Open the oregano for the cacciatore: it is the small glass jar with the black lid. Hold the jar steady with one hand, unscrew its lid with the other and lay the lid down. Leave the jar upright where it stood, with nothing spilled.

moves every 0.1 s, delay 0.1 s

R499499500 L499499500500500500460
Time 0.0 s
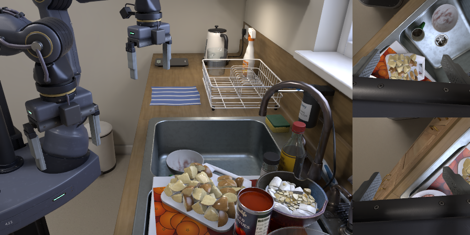C528 R446583373500600500570500572110e368514372 L483563444500600500570500572110e411512474

L502502499499498499460
L506506497497494497460
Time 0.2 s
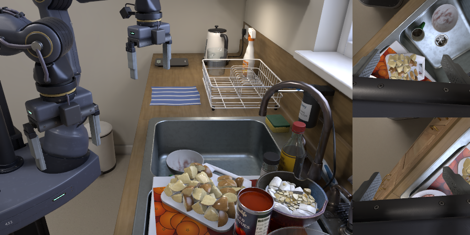C528 R446583373500600500570500571110e368514372 L483563443500600500569500572110e411512474

L514513494493488495500
L523519490489482494500
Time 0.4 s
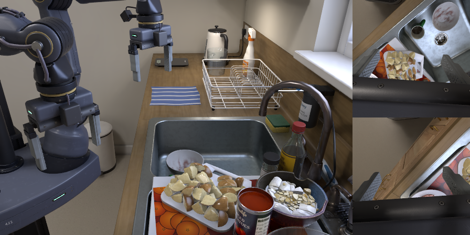C528 R446583373500600500570500572110e368514372 L486566442504600495563501578099e411512473

L530525487485476494460
L534528486481472495467
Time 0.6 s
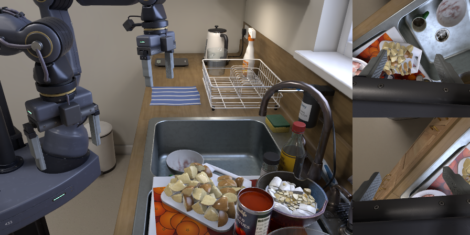C528 R446583373500600500570500572110e368514372 L491570440508599489553505584077e412512473

L534528485479469498500
L533527485478468501500
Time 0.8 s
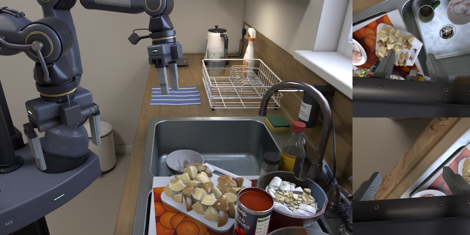C528 R446583373500600500570500572110e368514372 L500578436515595474529521593051e416512473

R498500500 L531524486478469504500
L528522488478470506500
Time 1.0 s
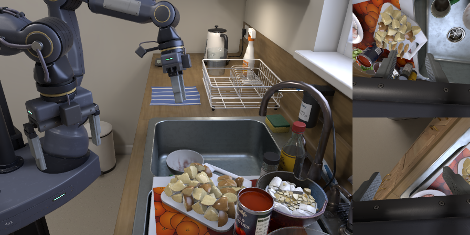C528 R446583373500600500570500572110e368514372 L507583433520591463507536593051e421512474

L526521489478470509500
L525519489478469510500
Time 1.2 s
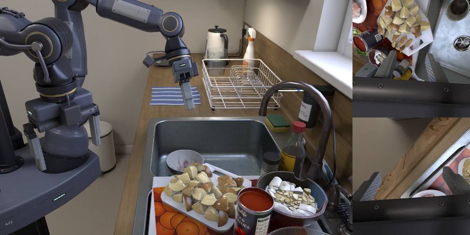C528 R445583373500600500570500572110e368514372 L513588431523586454484550585051e427513475

L525518489478469511500
L523517490478470512500
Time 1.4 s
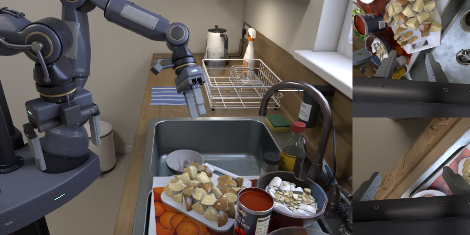C528 R446583373500600500570500572110e368514372 L519592428528580446461560570051e432514476

L522516491479471512500
L521516492479472512500
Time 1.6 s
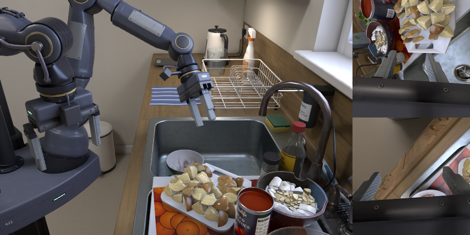C528 R446583373500600500570500572110e368514372 L524596426533574441442565549051e437515477

L521515492478472513500
L521515493478471513500
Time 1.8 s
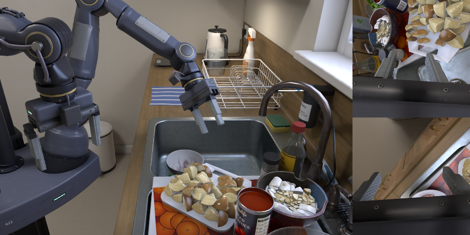C528 R446583373500600500570500572110e368514372 L527599425537569438431566532051e440516478

L521515493478471512500
L521514493477471512500e524513510
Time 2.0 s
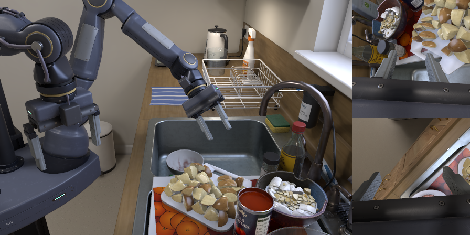C528 R446583373500600500570500572110e368514372 L532602424544563436421561505051e445518479

L519512494478474511500e523514513
L518510495480477509500e522516514
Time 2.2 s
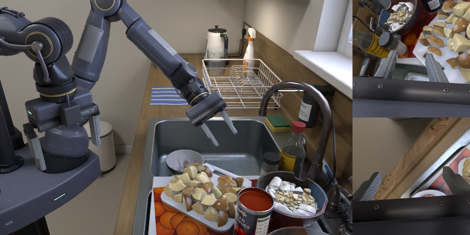C528 R446583373500600500570500572110e368514372 L538606422554555436418550473051e452522483

L516509495481479508500e520515511
L515509496481480507500e520512501
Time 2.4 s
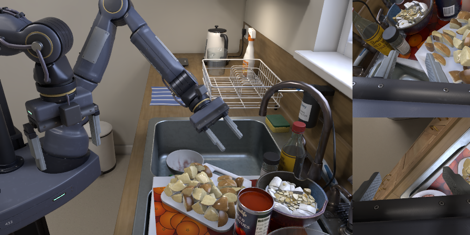C528 R446583373500600500570500572110e368514372 L541608421559551437419543459051e454524484

L515509496480480507500e520508490
L515509497480480507500e521507484
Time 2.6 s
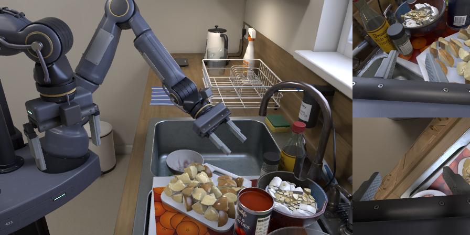C528 R445583373500600500570500572110e368514372 L544610420565545439425531442051e458527485

L516509498480480506500
L515509499481481505500
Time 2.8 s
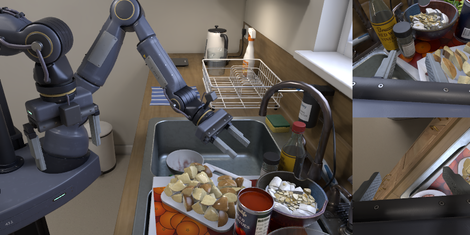C528 R446583373500600500570500572110e368514372 L548613419571540443432518429051e463528482

L511507500486486504500
L506503500491491502500
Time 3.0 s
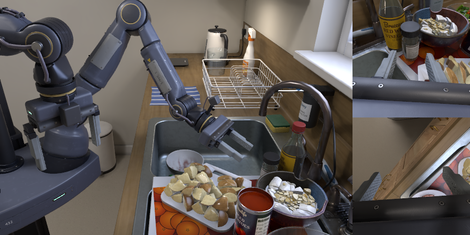C528 R446583373500600500570500572110e368514372 L551615419577536447442506419051e468531480

L502500500496496501500
hold
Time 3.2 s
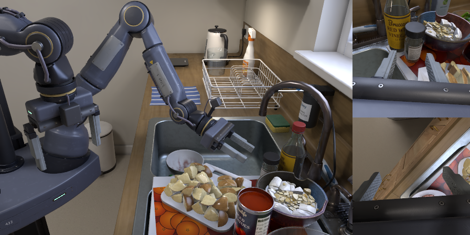C528 R446583373500600500570500572110e368514372 L552616419579534450446501416051e470532479

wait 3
L498498499
L497497499
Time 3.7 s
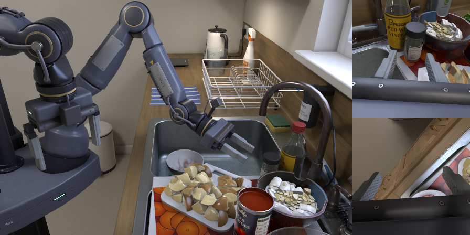C528 R445583373500600500570500572110e368514372 L552616419579535450446500416051e470532479

hold
L498498500
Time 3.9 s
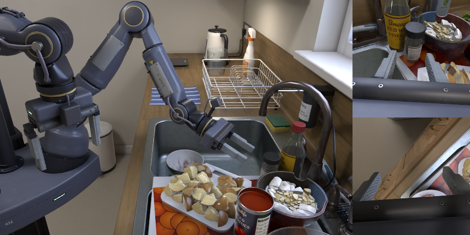C528 R446583373500600500570500572110e368514372 L552615419579535450446500416051e470532478

hold
hold
L501501498
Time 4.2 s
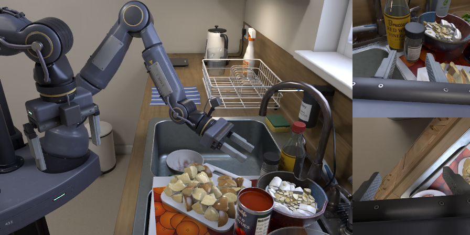C528 R446583373500600500570500572110e368514372 L552615419579535450446500416051e470532478

L504503496
L508506492
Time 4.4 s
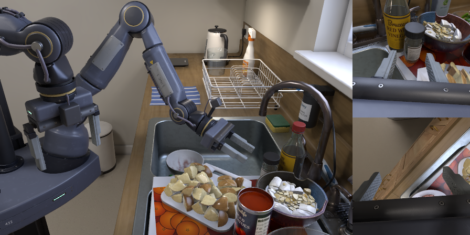C528 R445583373500600500570500572110e368514372 L553616418579535450446500416051e471533478

L511509490499500499500
L515511487
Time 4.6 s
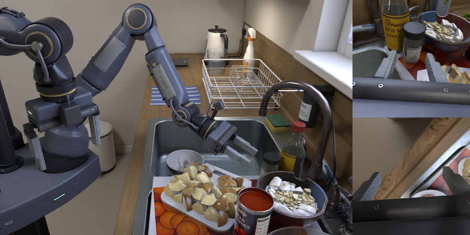C528 R445583373500600500570500572110e368514372 L555617416579534449446500416051e472534477

L517511486
L516509487
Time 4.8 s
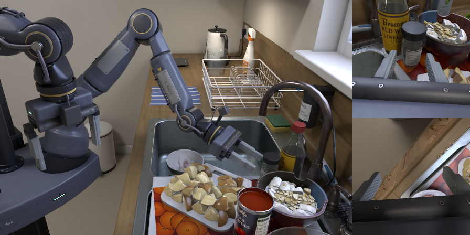C528 R446583373500600500570500572110e368514372 L560621413579534449446500416051e478539475

L514507489
L511504492500499500500
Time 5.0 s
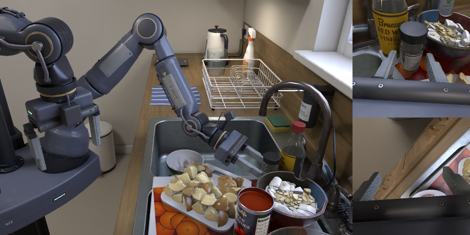C528 R446583373500600500570500572110e368514372 L562622411579534449446500416051e480540474

L508502494
L504501496
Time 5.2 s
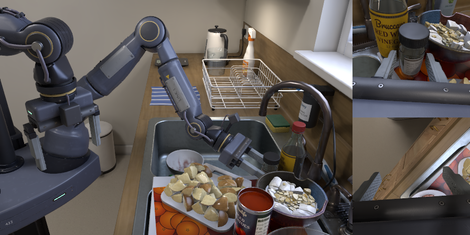C528 R446583373500600500570500572110e368514372 L565623409580534450447500415051e482542473

L502500499
hold
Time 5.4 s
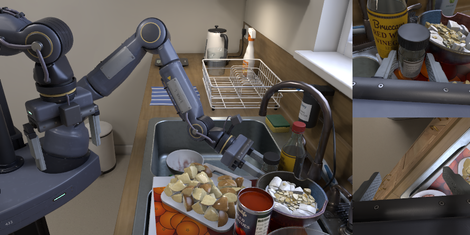C528 R445583373500600500570500572110e368514372 L566624408580534450447500415051e483543472

L499499500
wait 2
R500499500500502500460 L499499500500500500460
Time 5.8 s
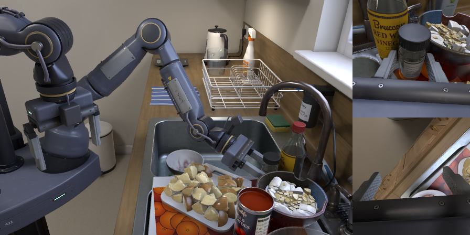C528 R445583373500600500570500572110e368514372 L566624408580534450447500415051e483543472

R502499501500505500460 L498499499500500500460
R506499501500510500460 L498499499500500500460
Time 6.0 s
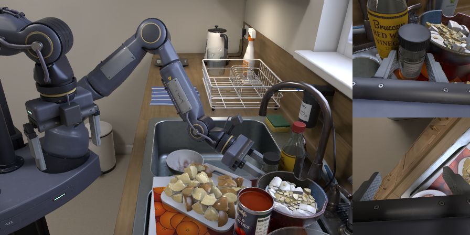C528 R446583373500600500571500571110e368514372 L566624408580534450447500415051e483543472

R508499500500514500460
R511499500500517500465 L499498500500500500460
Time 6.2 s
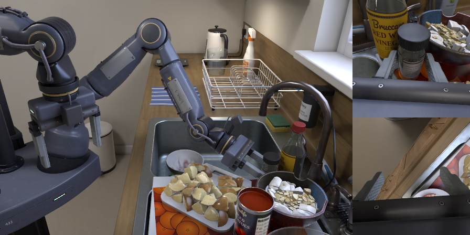C528 R448583373500600500577500564086e371514373 L566624408580534450447500415042e483543471

R511498501500518499500 L499498501500500500490
R512498501500518499500 L497497501500500499490
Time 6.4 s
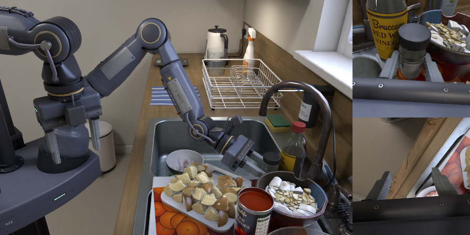C528 R450583373500600500585500553058e373515374 L566624408580534450447500415041e483543471

R512498500500518500500 L495494502500500499490
R512499501500518500500 L492487504
